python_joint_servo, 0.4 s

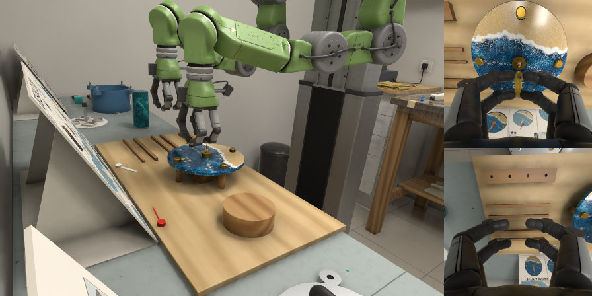R joints -6 -12 62 69 106 164 23, 482 -155 128, 0 0 -100, 2 100 0, 23, tips 18 -20 130, 18 19 131, -18 19 131, -18 -19 130. L joints -15 -11 80 34 46 -129 -30, 510 80 102, 0 0 -100, 2 100 0, 10, tips 18 14 131, 18 -12 130, -18 -11 131, -18 11 131. Torso joints 727. Base. Camera 851 661 340, -54 -76 -35, -83 56 6
right.servo_j([-0.109, -0.217, 1.081, 1.201, 1.848, 2.856, 0.407])
right.gripper.move(0.023)
right.move_thumb(0.018, -0.020, 0.130)
right.move_index(0.018, 0.019, 0.131)
right.move_middle(-0.018, 0.019, 0.131)
right.move_ring(-0.018, -0.019, 0.130)
left.servo_j([-0.265, -0.191, 1.395, 0.590, 0.809, -2.247, -0.521])
left.gripper.move(0.010)
left.move_thumb(0.018, 0.014, 0.131)
left.move_index(0.018, -0.012, 0.130)
left.move_middle(-0.018, -0.011, 0.131)
left.move_ring(-0.018, 0.011, 0.131)
torso.move(0.727)
base.move(0.000, 0.000, 0.000)

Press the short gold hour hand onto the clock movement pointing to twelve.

right.move_middle(-0.018, 0.018, 0.131)
left.servo_j([-0.277, -0.247, 1.423, 0.620, 0.792, -2.246, -0.501])
left.gripper.move(0.000)
left.move_thumb(0.018, 0.008, 0.128)
left.move_index(0.018, -0.004, 0.126)
left.move_middle(-0.018, -0.002, 0.126)
left.move_ring(-0.018, 0.002, 0.126)
